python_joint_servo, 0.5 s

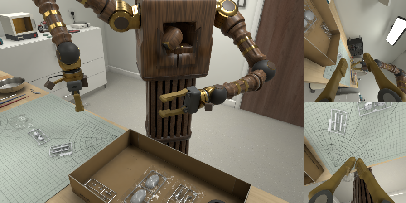R joints 159 53 -17 126 -79 -36 -67, 311 -425 116, 1 1 -100, -99 -16 -1, 2. L joints 49 24 104 97 -32 -8 -1, 455 -128 176, 23 -97 0, 9 3 100, 45. Torso joints 489. Camera 1052 -271 538, -86 15 -49, 17 99 0
right.servo_j([2.769, 0.921, -0.303, 2.198, -1.374, -0.629, -1.170])
right.gripper.move(0.002)
left.servo_j([0.854, 0.416, 1.815, 1.687, -0.557, -0.143, -0.016])
left.gripper.move(0.045)
torso.move(0.489)

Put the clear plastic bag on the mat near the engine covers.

right.servo_j([2.786, 0.862, -0.728, 2.165, -1.269, -0.298, -1.525])
right.gripper.move(0.005)
left.servo_j([0.855, 0.416, 1.814, 1.687, -0.557, -0.143, -0.015])
